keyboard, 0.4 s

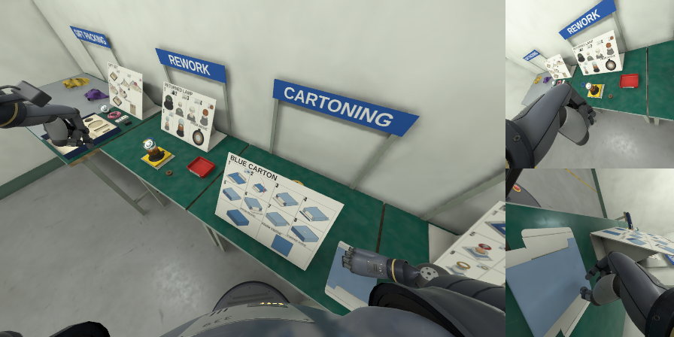R 349 678 133, 5 91 41, -99 0 10, 7, tips 17 31 124, 18 62 125, 6 44 72, -10 40 63, -21 39 57. L -414 288 317, 0 100 0, 10 0 -99, 0, tips 21 -44 80, 17 -48 125, 6 -43 75, -10 -40 66, -22 -39 60. Base. Head -6 50. Camera 711, 0 77 64, 100 0 0

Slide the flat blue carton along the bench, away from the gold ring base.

R> d6 r3 w2 e2 z28 thumb -3 -31 3 index -4 30 3 middle 0 0 3 ring 0 0 3 little -1 0 3
